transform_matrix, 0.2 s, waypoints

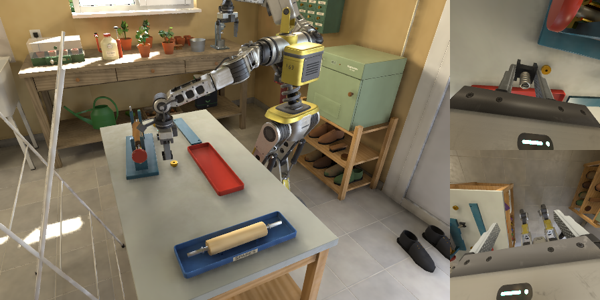R 436 31 412, 0 0 -100, 0 -100 0, 110. L -10 713 113, 0 0 -100, 91 -40 0, 36. Base. Camera -916 1178 720, 66 -55 -51, -64 -77 0
right matrix: 1.000 -0.001 0.001 0.436 -0.001 -1.000 0.001 0.031 0.001 -0.001 -1.000 0.412; gripper: 0.110
left matrix: 0.405 0.914 0.004 -0.010 0.915 -0.405 -0.002 0.713 0.000 0.004 -1.000 0.113; gripper: 0.036
base: 0.000 0.000 0.000

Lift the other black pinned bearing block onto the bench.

right matrix: 1.000 -0.001 0.002 0.436 -0.001 -1.000 0.000 0.032 0.002 0.000 -1.000 0.412
left matrix: 0.405 0.914 -0.005 -0.016 0.914 -0.405 -0.001 0.709 -0.002 -0.004 -1.000 0.034; gripper: 0.026
